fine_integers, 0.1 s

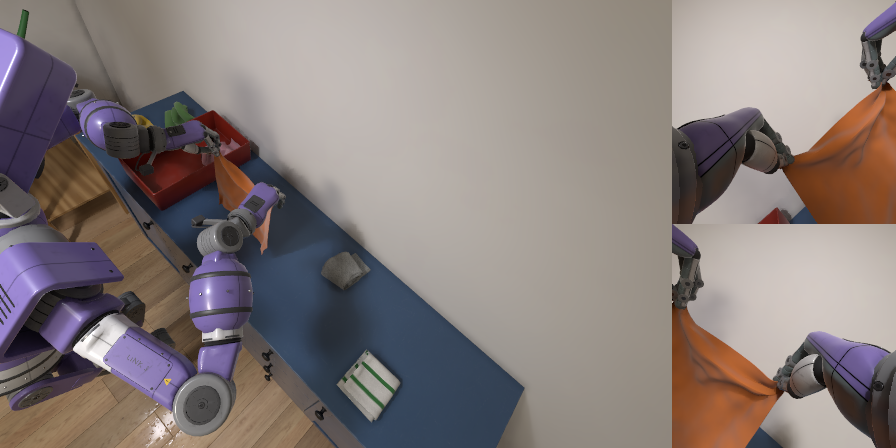R 518 -229 287, 55 13 -82, 80 20 57, 0, tips 16 48 122, 24 51 126, 6 49 126, -13 47 121. L 516 -4 287, 55 -16 -82, -79 23 -57, 0, tips 12 -49 122, 21 -46 124, 3 -54 127, -12 -47 122. Base. Camera 180 -614 1000, 49 26 -83, 67 -73 16
51795,-22934,28660,16528,21191,6596,0,1571,4798,12248,2362,5109,12598,577,4946,12575,-1278,4738,12138,51613,-401,28710,-16119,21587,-6776,0,1225,-4857,12240,2143,-4586,12414,266,-5367,12665,-1243,-4726,12183,0,0,0

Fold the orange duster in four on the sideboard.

51794,-22933,28665,16511,21199,6601,0,1924,7638,10617,1801,2768,11449,487,3764,11906,-1276,4824,12190,51613,-395,28714,-16118,21586,-6775,0,1929,-7719,10633,1799,-2763,11504,470,-4103,11998,-1242,-4796,12181,0,-2,-1
